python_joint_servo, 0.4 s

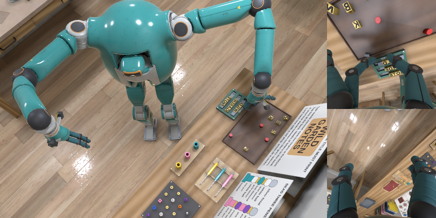R joints 98 56 -59 74 -84 110 132, 529 -228 339, 0 0 -100, 0 100 0, 126, tips 0 -75 146, 12 74 147, -12 74 147. L joints 48 114 -71 108 -75 57 -60, 288 549 101, 0 0 -100, 41 -91 0, 65, tips 0 21 145, 12 -104 128, -12 -20 147. Torso joints 485. Base. Camera 910 274 1361, -45 -11 -89, 0 99 -12
right.servo_j([1.716, 0.969, -1.034, 1.287, -1.465, 1.913, 2.299])
right.gripper.move(0.126)
right.move_thumb(0.000, -0.075, 0.146)
right.move_index(0.012, 0.074, 0.147)
right.move_middle(-0.012, 0.074, 0.147)
left.servo_j([0.831, 1.982, -1.232, 1.887, -1.316, 0.993, -1.043])
left.gripper.move(0.065)
left.move_thumb(0.000, 0.021, 0.145)
left.move_index(0.012, -0.104, 0.128)
left.move_middle(-0.012, -0.020, 0.147)
torso.move(0.485)
base.move(0.000, 0.000, 0.000)

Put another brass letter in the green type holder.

left.servo_j([0.822, 1.971, -1.225, 1.852, -1.302, 1.008, -0.873])
left.move_thumb(0.000, 0.020, 0.145)
left.move_index(0.012, -0.103, 0.128)
left.move_middle(-0.012, -0.019, 0.147)
